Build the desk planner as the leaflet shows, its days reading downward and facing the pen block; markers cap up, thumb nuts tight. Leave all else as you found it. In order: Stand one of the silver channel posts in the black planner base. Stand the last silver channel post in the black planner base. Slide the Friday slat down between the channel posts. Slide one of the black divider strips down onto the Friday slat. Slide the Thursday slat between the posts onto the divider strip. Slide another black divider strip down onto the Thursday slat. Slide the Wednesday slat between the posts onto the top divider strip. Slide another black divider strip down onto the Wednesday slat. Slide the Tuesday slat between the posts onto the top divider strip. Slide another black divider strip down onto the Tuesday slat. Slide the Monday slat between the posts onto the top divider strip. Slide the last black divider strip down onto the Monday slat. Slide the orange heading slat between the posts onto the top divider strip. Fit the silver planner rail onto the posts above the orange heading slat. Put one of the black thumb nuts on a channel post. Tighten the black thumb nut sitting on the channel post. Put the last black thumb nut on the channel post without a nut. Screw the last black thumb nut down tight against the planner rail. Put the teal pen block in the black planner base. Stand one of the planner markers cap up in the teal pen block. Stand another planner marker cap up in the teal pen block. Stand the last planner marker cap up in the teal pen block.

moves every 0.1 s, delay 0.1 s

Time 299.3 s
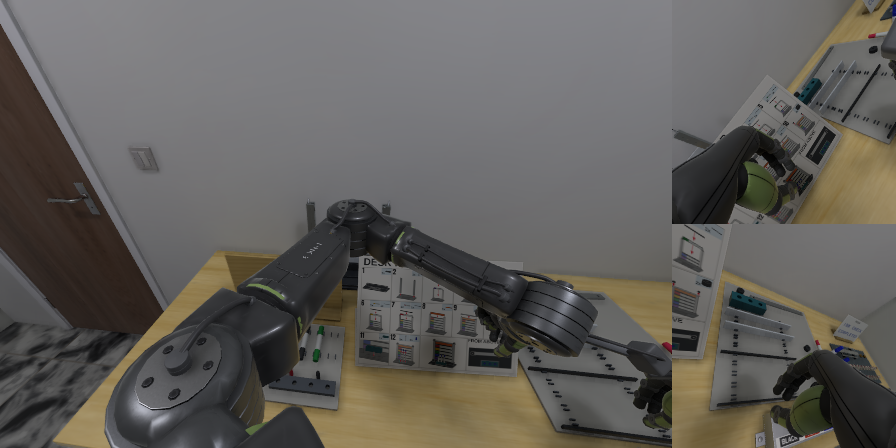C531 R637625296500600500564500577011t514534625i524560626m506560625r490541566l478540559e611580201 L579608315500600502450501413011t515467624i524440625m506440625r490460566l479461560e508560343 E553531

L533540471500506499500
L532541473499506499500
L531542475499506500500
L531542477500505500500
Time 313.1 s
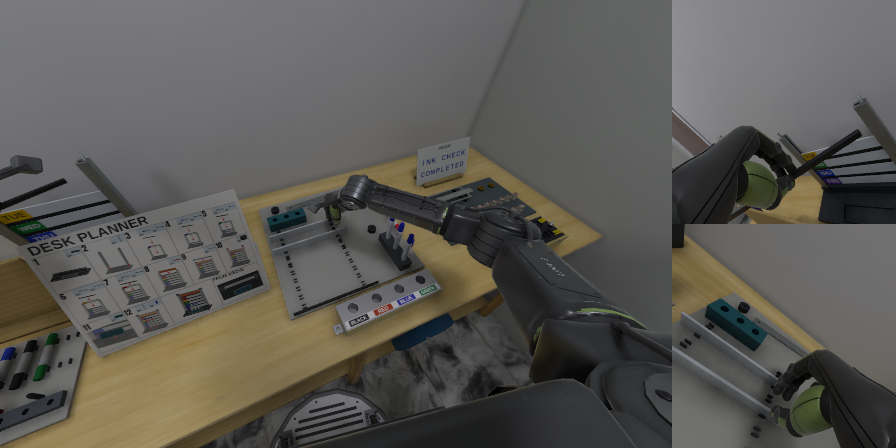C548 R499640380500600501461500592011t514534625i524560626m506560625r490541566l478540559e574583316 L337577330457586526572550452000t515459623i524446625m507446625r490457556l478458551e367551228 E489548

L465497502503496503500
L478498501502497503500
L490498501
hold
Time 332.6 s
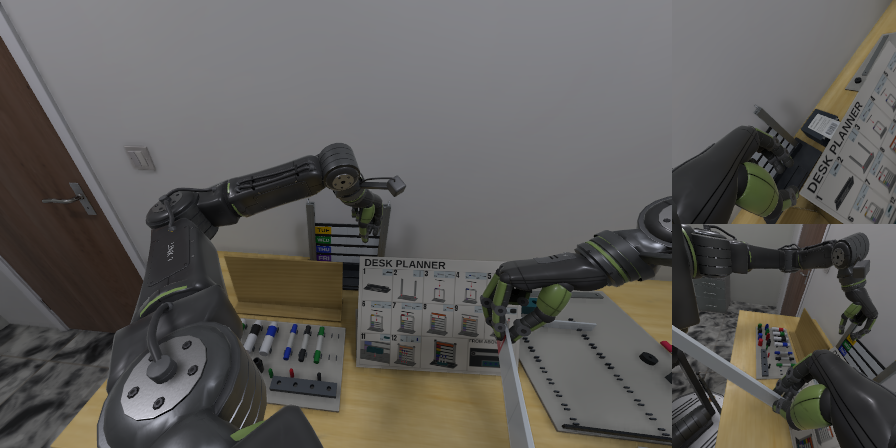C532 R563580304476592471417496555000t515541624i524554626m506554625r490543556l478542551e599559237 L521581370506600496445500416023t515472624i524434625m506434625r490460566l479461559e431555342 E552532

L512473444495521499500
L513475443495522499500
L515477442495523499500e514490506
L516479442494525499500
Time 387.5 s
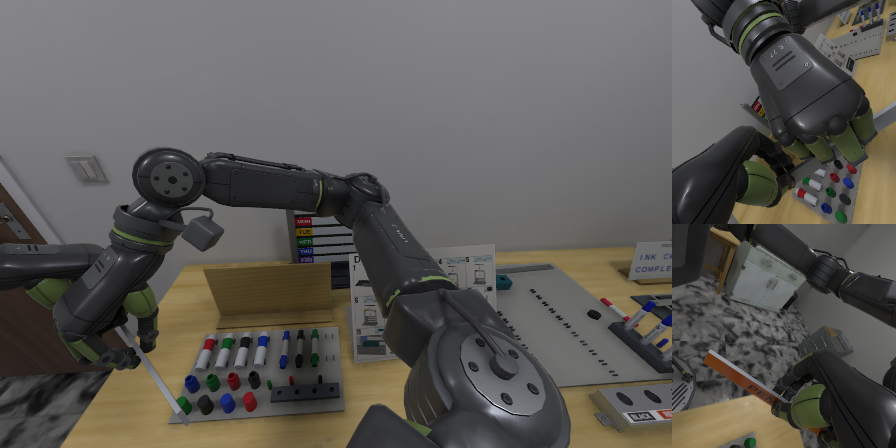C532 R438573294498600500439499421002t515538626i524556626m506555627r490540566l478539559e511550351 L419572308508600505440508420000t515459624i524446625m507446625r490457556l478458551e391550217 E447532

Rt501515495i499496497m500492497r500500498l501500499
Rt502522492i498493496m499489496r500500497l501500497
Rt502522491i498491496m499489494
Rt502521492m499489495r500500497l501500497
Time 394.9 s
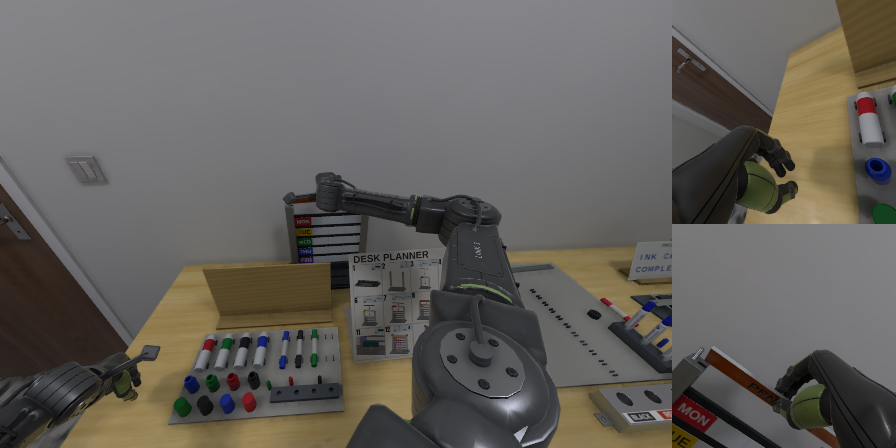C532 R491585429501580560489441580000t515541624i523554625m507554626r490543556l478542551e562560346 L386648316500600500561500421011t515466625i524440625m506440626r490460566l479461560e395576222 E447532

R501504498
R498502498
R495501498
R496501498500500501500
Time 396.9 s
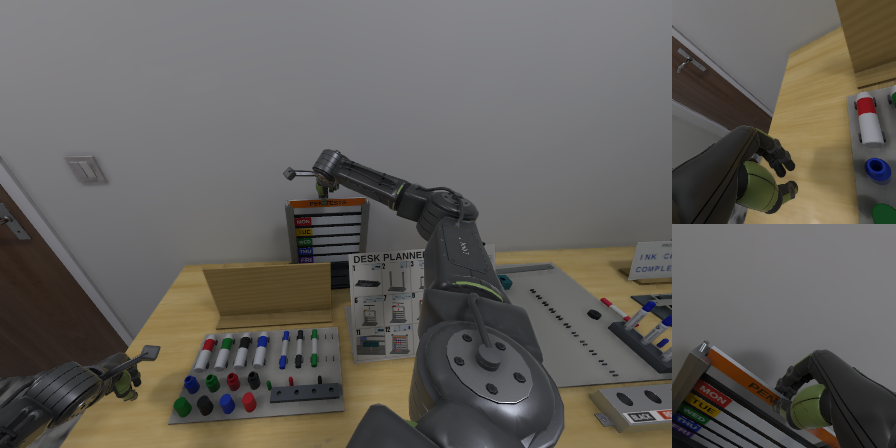C532 R491590431502597523490477597000t515542624i523554625m507554626r490543556l478542551e553558349 L386648316500600500561500421011t515466625i524440625m506440626r490460566l479461560e395576222 E447532

R499501500492500500500
R499502502490500499500
R500505502489500499500e481495505 Le501500502
R500507500492500500500
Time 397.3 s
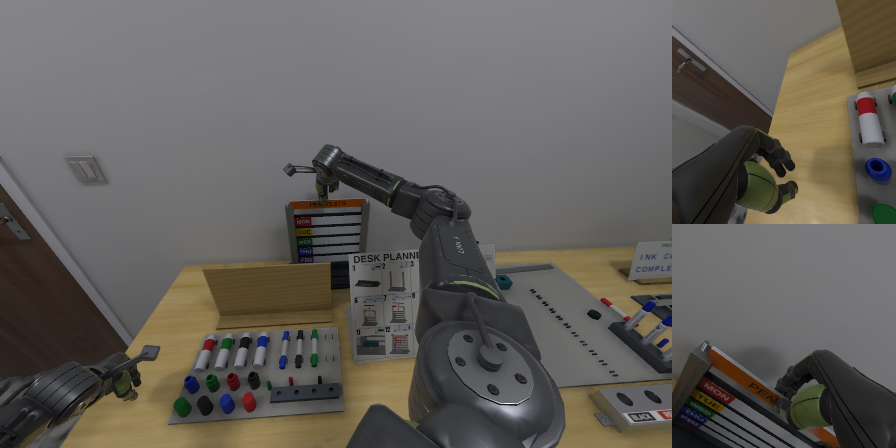C532 R490591432503599514490487599000t515542624i523554625m507554626r490543556l478542551e549558350 L386648316500600500561500421011t515466625i524440625m506440626r490460566l479461560e395576222 E447532

R501508499
R501509498
R500506498t508549465i494472484m497471480
R500503498
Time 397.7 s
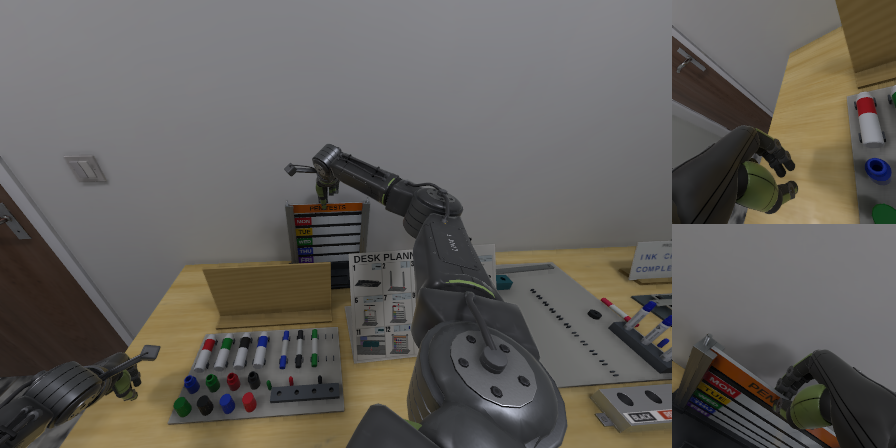C532 R490595432503600506490494599000t515542624i523554625m507554626r490543556l478542551e546557351 L386648316500600500561500421011t515466625i524440625m506440626r490460566l479461560e395575222 E447532

hold
hold
hold
hold
Rt506540477i495479489m498478486 L497498492500498500500
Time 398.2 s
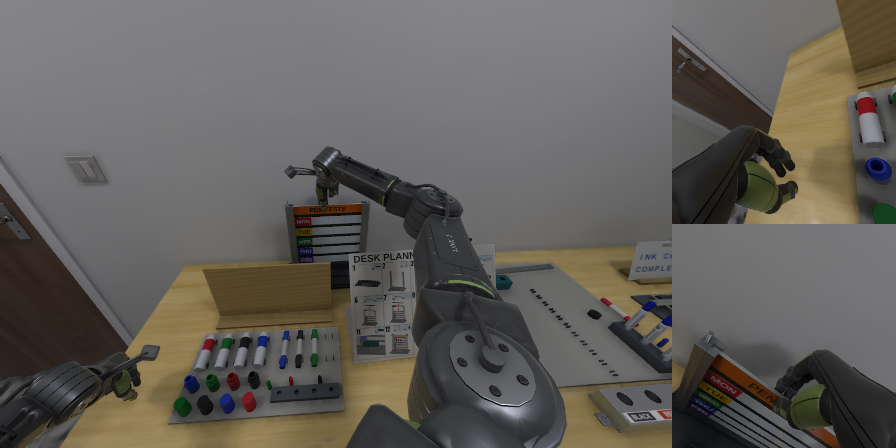C532 R490596432503600507490494599000t515541624i523554625m506554626r490543556l478542551e547558351 L386648316500600500561500421011t515466625i524440625m506440626r490460566l479461560e395575222 E447532

Rt501515495i498492497m499492496 L493497483500496501500
Rt500499500i500501500m500501500 L488496471500495501500
Rt500497499i500503500m500503500 L484496461500493500500
Rt500496499i500505500m500505500 L480496453500491499500e485494462
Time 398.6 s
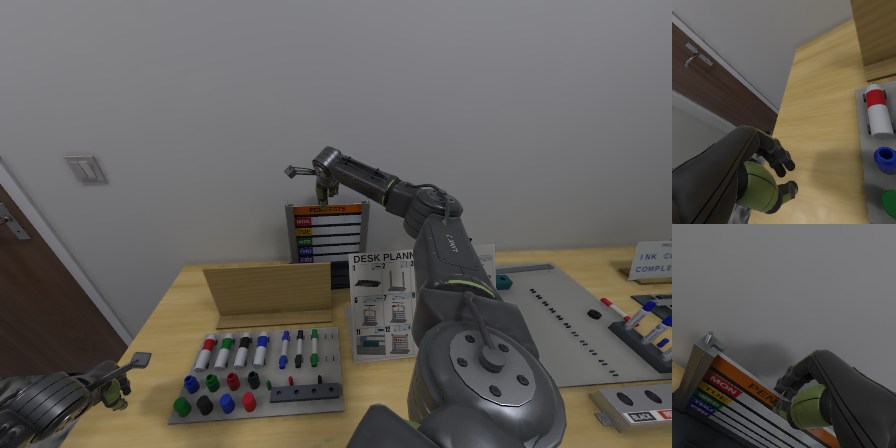C532 R490596432503600507490494599001t515540625i524555625m506555626r490543556l478542551e546558351 L383647309499600500565500424011t515466625i524440625m506440626r490460566l479461560e392575216 E447532

R500498498t500483499i501517500m500516499r500498503l500499504 L478495448500490500500e486491457
R501489499t500478500i499521500m500520499r500499503l500499503 L477494445500490500500e489493455
R500479498t500484500i500514500m500514499r500498507l501498506 L477494445500489500500e492493455
R498470496501498500500i499505500r500500504l501499503 L477495444500489500500e495493456
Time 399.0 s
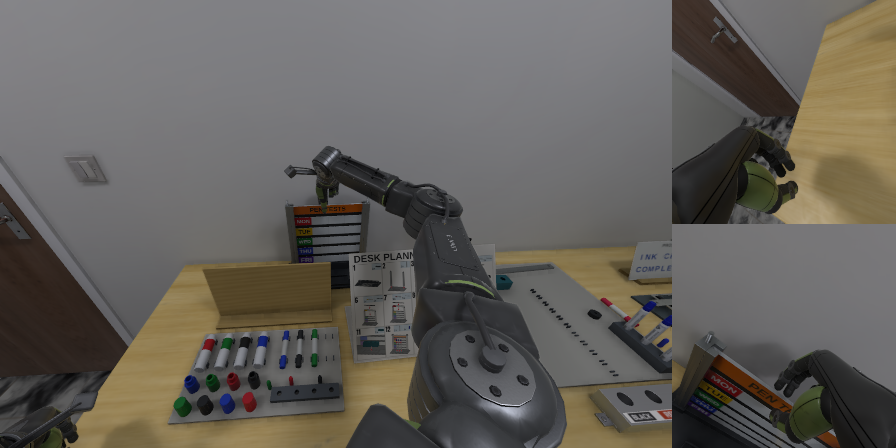C532 R490595432503600506490494599031t515525624i524571626m506570625r490542559l478541553e546557351 L374646287500600500575500434011t515466625i524440625m506440626r490460566l479461560e386572197 E447532

R495467492500495499500r500500504l500500503 L476495444500489500500
R485475481499486499500i500499500r500500502l500500502 L476495444499489500500
R475489469499476500500r500500502 L476496444499489499500
R470505463499471500500 L477495445500490499500e506491460
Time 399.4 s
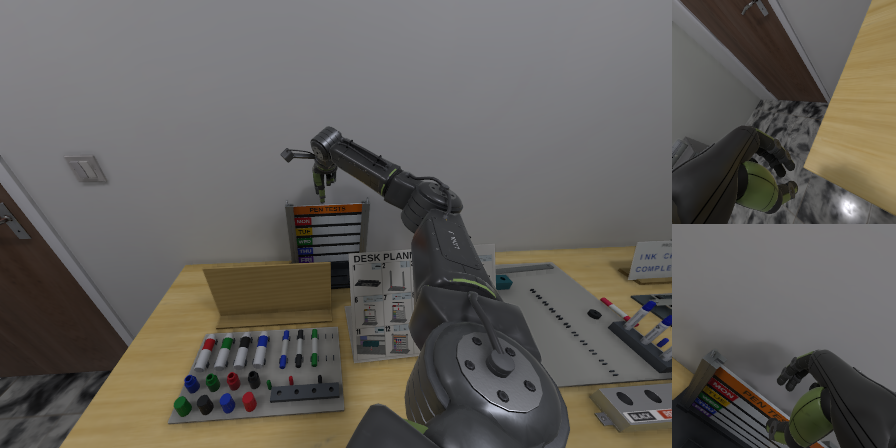C532 R487583429503600506480494598043t515518624i523576625m506576625r490541564l478540558e546554351 L363643263499600500585501448011t515466625i524440625m506440626r490460566l479461560e386569177 E447532

R468516462499470500500r500499501l501500501 L477494445500490500500
R471522466498474500500r500499501 L477495445500489500500
R477523472498479500500 L476496445500489500500
R483519480499484500500r500500501 L476495445499489500500
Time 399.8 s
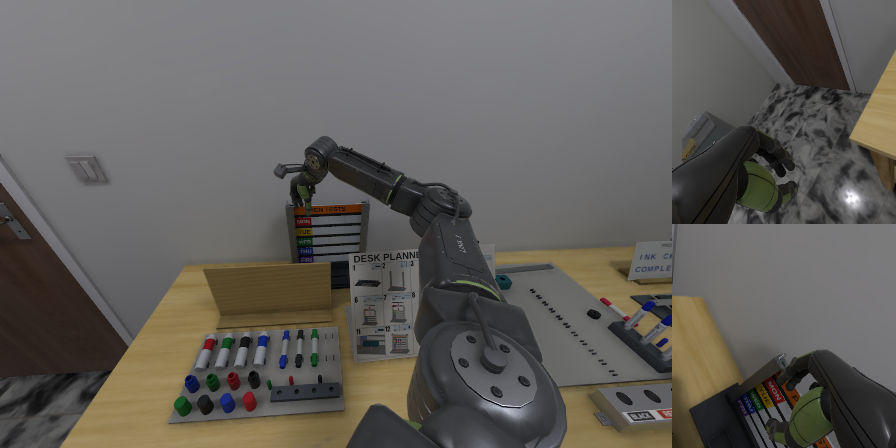C532 R474589414501600505442496581043t515518624i524575625m506576625r490540565l479539559e550557351 L353642240500600500593500462011t515466625i524440625m506440626r490460566l479461560e390566159 E447532

R490512487500489500500 L476494445499490500500e514491470
R496505493 L477494445500490500500e515492472
R500501497 L478495447500489500500e515495475
L480496451500490500500e513496480
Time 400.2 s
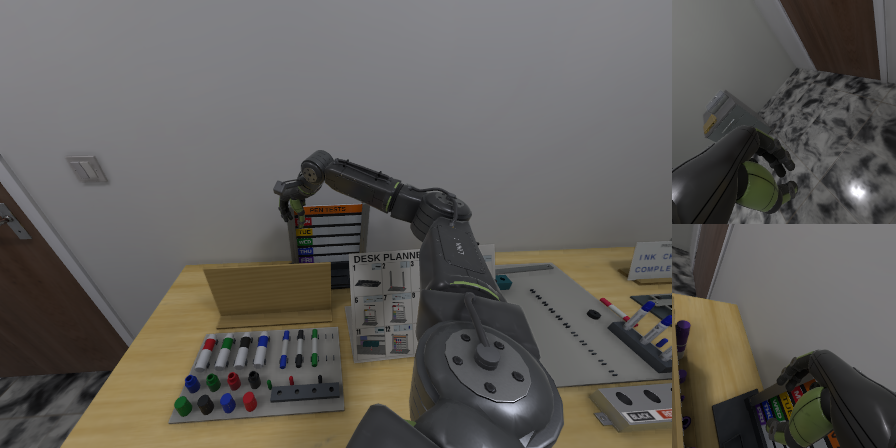C532 R468595408501600505429497570043t515518624i524575625m506576625r490540566l479539559e551559351 L342640216500600500597500477011t515466625i524440625m506440626r490460566l479461560e397563145 E447532

L482496458500492501500
L487496469500494500500
L492497479500496500500
L496498490
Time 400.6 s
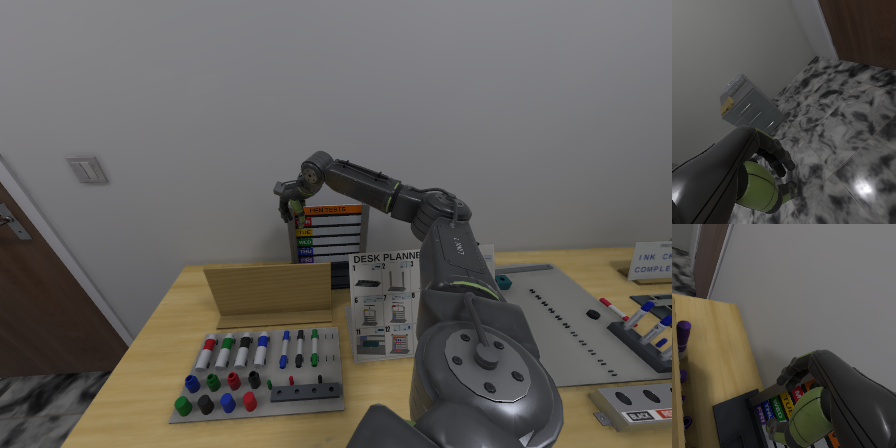C532 R468595408501600504429497570043t515518624i524575625m506576625r490540566l479539559e550559351 L334639198500600500599500490011t515466625i524440625m506440626r490460566l479461560e402562137 E447532

hold
hold
hold
hold
hold
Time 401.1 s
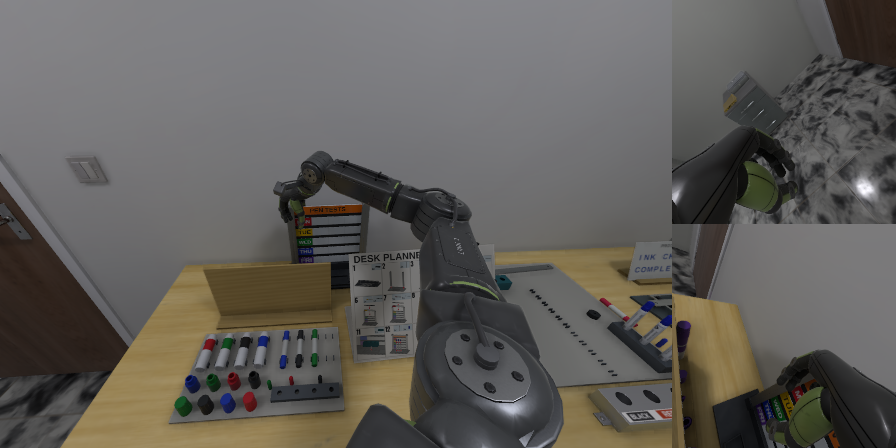C532 R468595408501600504429497570043t515518624i524575625m506576625r490540566l479539559e550559351 L333639196500600500600500491011t515466625i524440625m506440626r490460566l479461560e402562136 E447532

R502499500 L501499500
hold
L501499500
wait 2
B499499499
B495494492
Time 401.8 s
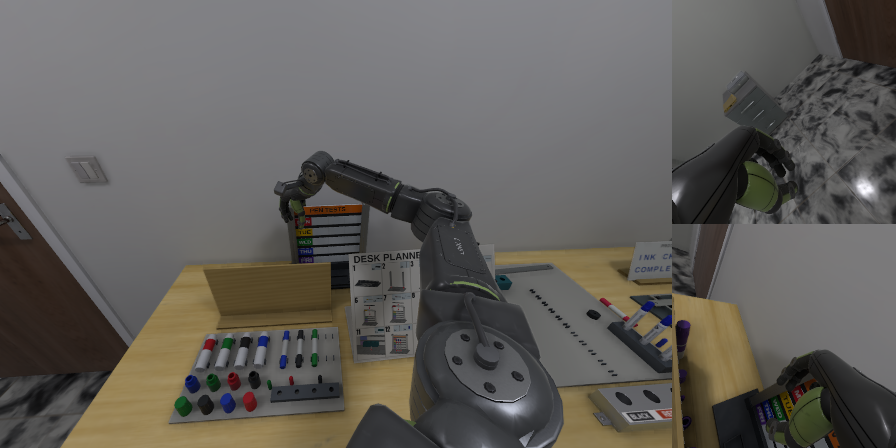C532 R469595408501600504429497570043t515518624i524575625m506576625r490540566l479539559e551559351 L333639196500600500600500491011t515466625i524440625m506440626r490460566l479461560e402562136 E447532

B486484479
B475473464
B467464453
L508493502499499501500 B462460447
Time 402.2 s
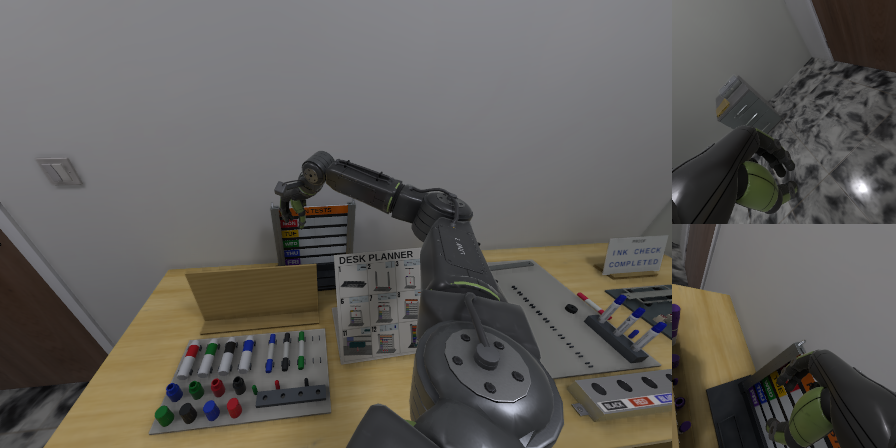C532 R470595408502600505429498570043t515518624i524575625m506576625r490540566l479539559e555559351 L335640196501600501600499491011t515466625i524440625m506440626r490460566l479461560e406562137 E447532

B461459446
B464462449
B470468457
B479478470
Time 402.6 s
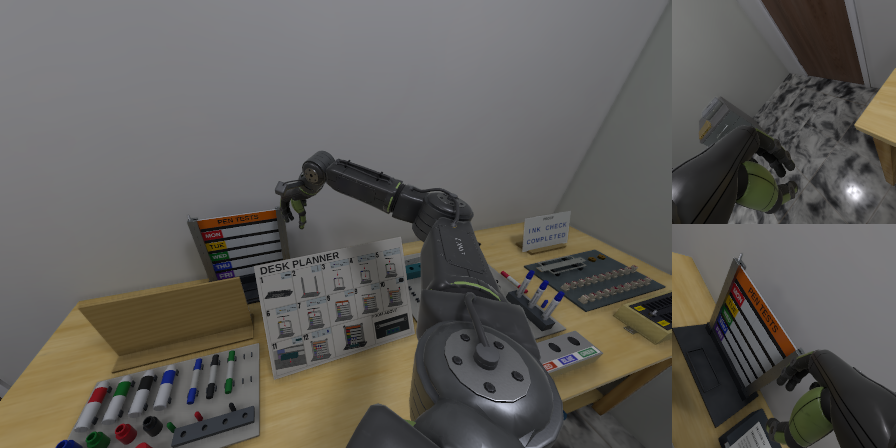C532 R469595408500600504429497570043t515518624i524575625m506576625r490540566l479539559e549559350 L333637195499600499600500492011t515466625i524440625m506440626r490460566l479461560e401562135 E447532

B489489484
B496493491
B494486484
B487473468
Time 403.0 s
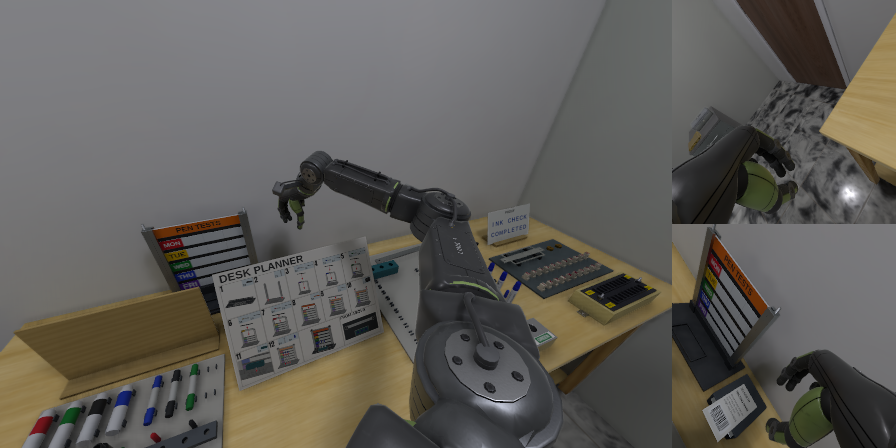C532 R468595407500600505429497570043t515518624i524575625m506576625r490540566l479539559e549559351 L332638195500600500600500492011t515466625i524440625m506440626r490460566l479461560e401562137 E447532

R509502505499500501500 B480461454
B475452445
B473449442
B474451443
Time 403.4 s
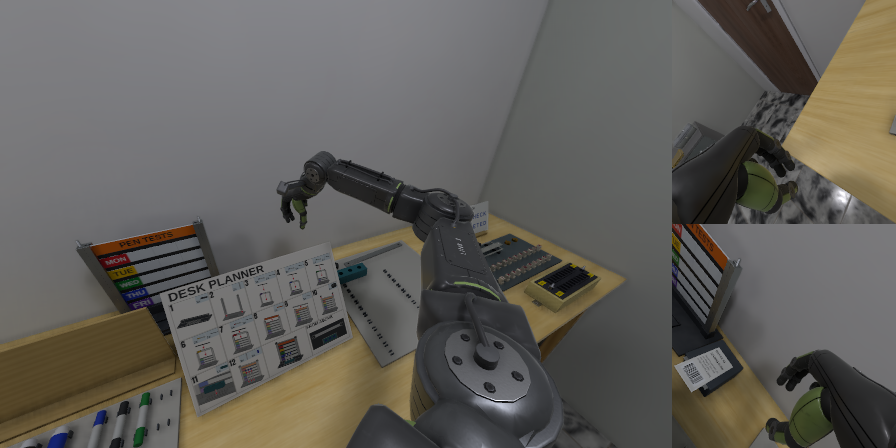C532 R471596409501600504429498570043t515518624i524575625m506576625r490540566l479539559e553559351 L335638197500600500600500492011t515466625i524440625m506440626r490460566l479461560e404562137 E447532

B478458451
B484468463
B491482478
B496493490
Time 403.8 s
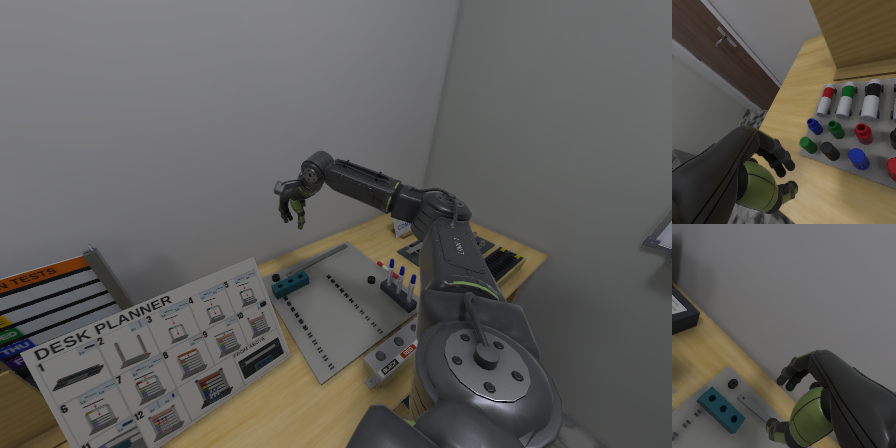C532 R468596407500600504429497570043t515518624i524575625m506576625r490540566l479539559e548559350 L332638195500600499600500492011t515466625i524440625m506440626r490460566l479461560e400562135 E447532

B498490489
B497478477
B494464462
B491454452
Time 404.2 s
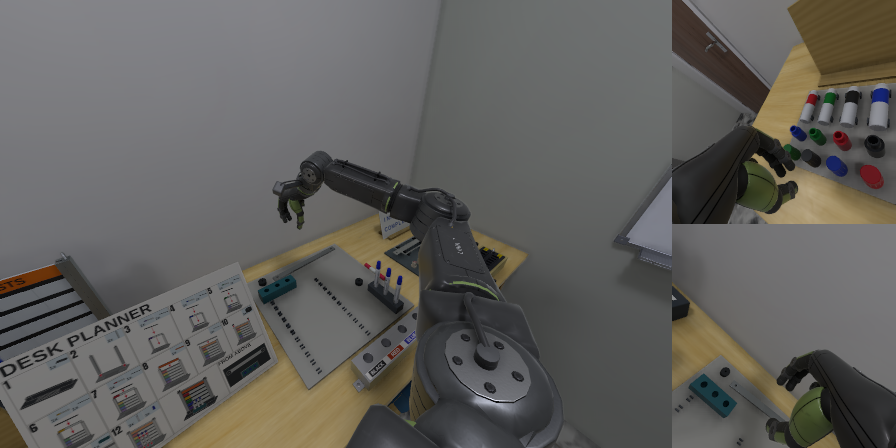C531 R469594409501600505428497570043t515518624i524575625m506576625r490540566l479539559e553559354 L334640197501600500600499492011t515466625i524440625m506440626r490460566l479461560e405562140 E447532

L508492506 B490448447
B489448446
B490452450
B492460457
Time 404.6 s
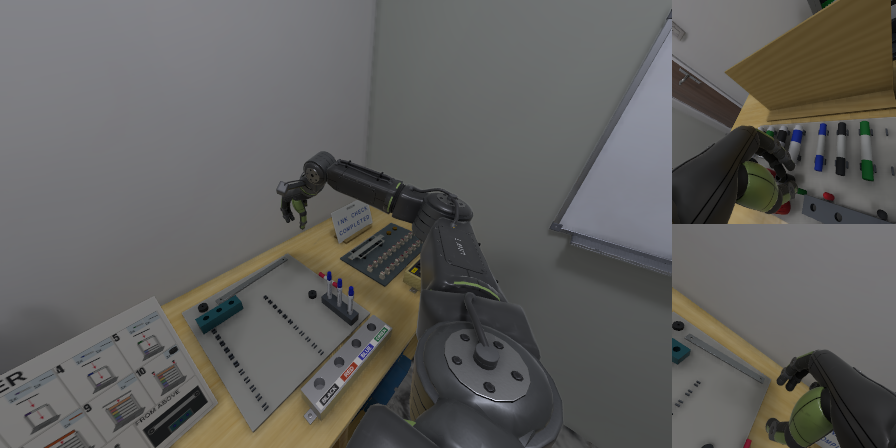C532 R469596408500600503429498570043t515518624i524575625m506576625r490540566l479539559e550559349 L334637195500600499600500492011t515466625i524440625m506440626r490460566l479461560e401562135 E447532

B494471468
B497484482
hold
hold
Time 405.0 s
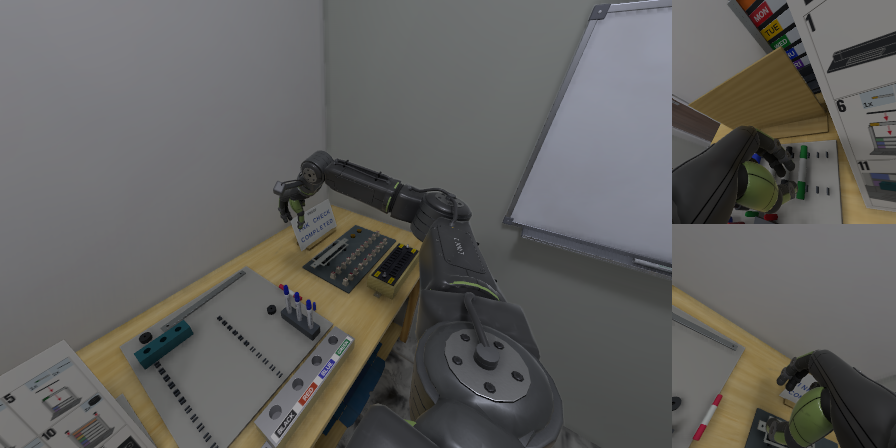C532 R468596407500600504429497570043t515518624i524575625m506576625r490540566l479539559e549559349 L332638195500600499600500492011t515466625i524440625m506440626r490460566l479461560e400562135 E447532

hold
hold
hold
hold
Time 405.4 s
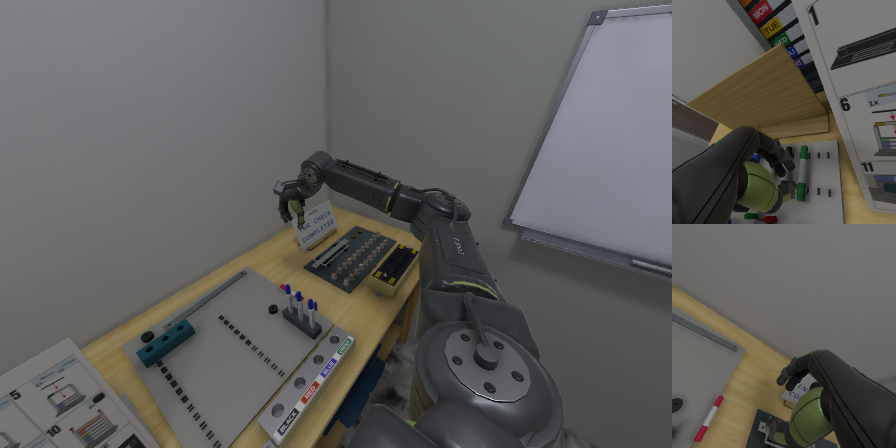C532 R469595408500600504428497570043t515518624i524575625m506576625r490540566l479539559e551559352 L334639196500600500600500492011t515466625i524440625m506440626r490460566l479461560e403562137 E447532

hold
hold
hold
hold
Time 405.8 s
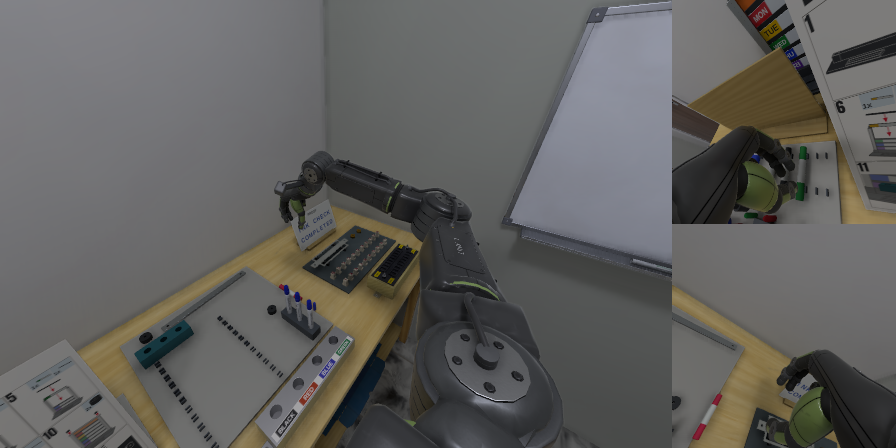C532 R468596408500600504429497570043t515518624i524575625m506576625r490540566l479539559e550559351 L333638196500600500600500492011t515466625i524440625m506440626r490460566l479461560e402562136 E447532

R497505500500498500500
R492514501500495500500
R485524503499491500500
R480533504499487500500
